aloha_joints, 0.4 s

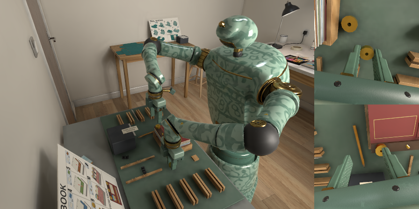R joints 124 26 -108 105 130 -91 95, 499 -86 125, 1 0 -100, -13 99 0, 55. L joints 112 31 -112 100 117 -84 92, 528 137 35, 0 -1 -100, 0 100 -1, 24. Torso joints 194. Base. Camera 799 627 699, -33 -77 -54, -91 41 -2
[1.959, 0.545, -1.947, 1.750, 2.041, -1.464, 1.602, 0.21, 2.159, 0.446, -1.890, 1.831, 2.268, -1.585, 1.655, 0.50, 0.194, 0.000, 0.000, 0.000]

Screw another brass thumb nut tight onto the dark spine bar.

[2.123, 0.474, -1.935, 1.766, 2.239, -1.548, 1.808, 0.00, 2.039, 0.534, -1.746, 1.867, 2.246, -1.745, 0.924, 0.50, 0.194, 0.000, 0.000, 0.000]
